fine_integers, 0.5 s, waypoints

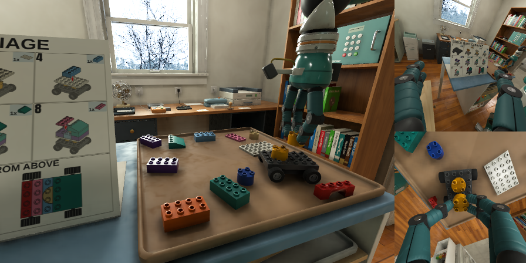R 272 -453 973, 3 1 -100, 61 -79 1, 22, tips 0 -21 145, 12 18 146, -12 19 146. L 421 456 1198, 58 -79 -19, -76 -61 22, 126, tips 0 75 145, 12 -74 147, -12 -74 147. Base. Head -45 17. Camera 174 -66 1082, 67 -68 -29, -71 -70 0
27163,-45311,97340,-29692,-10199,-468,2248,0,-2110,14457,1151,1819,14598,-1151,1876,14615,42140,45553,119831,18752,-6965,13753,12610,0,7515,14544,1151,-7409,14652,-1152,-7409,14652,0,0,0,-7909,2967

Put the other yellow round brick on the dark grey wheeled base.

26814,-45645,96662,-29595,-10427,-471,823,0,-120,13666,1152,318,14097,-1151,277,14022,42132,45569,119857,18773,-7051,13707,12610,0,7515,14544,1152,-7410,14652,-1152,-7410,14652,-2,5,2,-7904,2967
